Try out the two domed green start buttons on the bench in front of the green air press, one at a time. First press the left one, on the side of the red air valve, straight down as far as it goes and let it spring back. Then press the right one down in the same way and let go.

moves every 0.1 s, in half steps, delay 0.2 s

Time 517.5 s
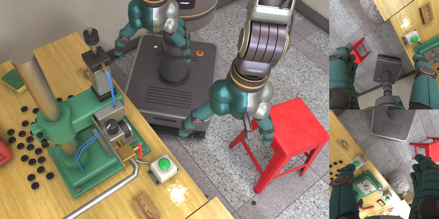C557 R496687436500599512600500504202t500381732i537616735m500616735r463616735e460506471 L552688358500600500400500496202t500619732i537383734m500383734r463383734e562523439

hold
hold
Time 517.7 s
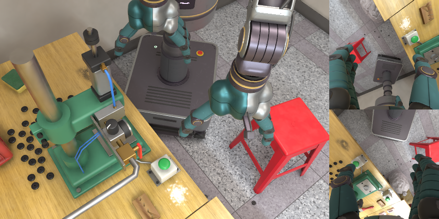C557 R496687436500599512600500504202t500381732i537616735m500616735r463616735e460506471 L552688358500600500400500496202t500619732i537383734m500383734r463383734e562523439

hold
hold
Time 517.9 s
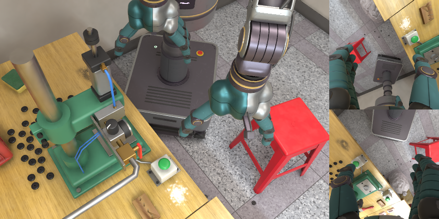C557 R496687436500599512600500504202t500381732i537616735m500616735r463616735e460506471 L552688358500600500400500496202t500619732i537383734m500383734r463383734e562523439

done
